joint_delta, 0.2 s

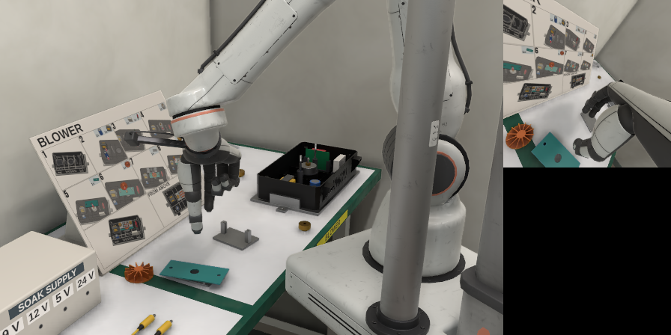R joints -55 3 134 -69 64 108, 404 234 115, 5 -2 -100, 82 -58 5, 64, tips 21 24 177, 34 109 178, 9 109 178, -14 57 94, -30 55 85. Torso joints 505. Camera -547 704 632, 79 -49 -37, -53 -85 0

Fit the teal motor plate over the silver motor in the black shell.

R438582451555557576501t500499500i500500500m500501500r500500500l500500500
